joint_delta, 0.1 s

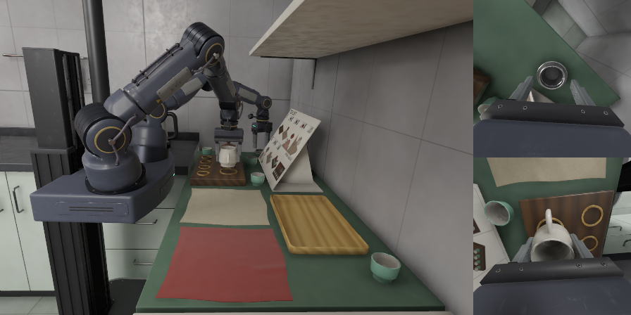R joints -36 60 19 85 -35 58 -17, 374 161 87, 0 0 -100, -100 -1 0, 71. L joints 38 53 14 50 -30 70 -75, 549 533 60, 0 -1 -100, 80 60 -1, 76. Torso joints 507. Base. Camera 375 -870 386, 3 96 -27, 100 -2 4

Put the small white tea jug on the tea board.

R502504499499498497497490 B500500500
